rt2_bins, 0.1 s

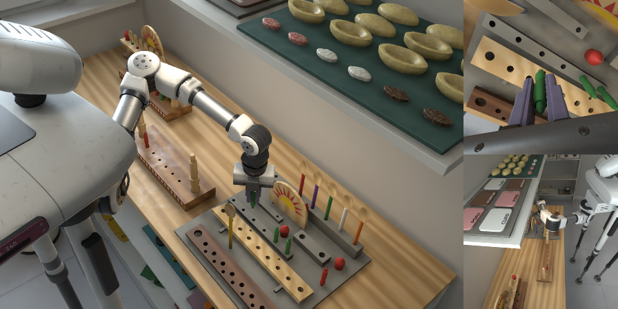R 595 -188 138, 0 -1 -100, 54 -84 1, 14. Base. Camera -81 -675 1101, 55 47 -69, 65 -76 0

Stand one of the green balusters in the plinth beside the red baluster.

0 130 148 133 128 128 128 255 128 128 128
